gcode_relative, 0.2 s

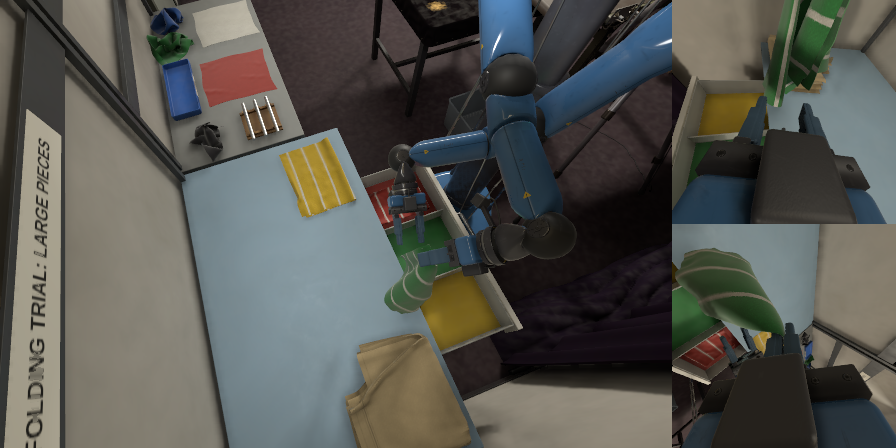R 662 97 1185, 40 -55 -73, 69 -35 64, 6. L 574 28 1009, 62 67 -41, 74 -67 0, 48. Base. Camera 923 110 1826, -28 -30 -91, -67 74 -4

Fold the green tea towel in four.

T1 G91 G1 X0.0 Y0.0 Z0.0 A0.0 B0.0 C0.0 S0.0
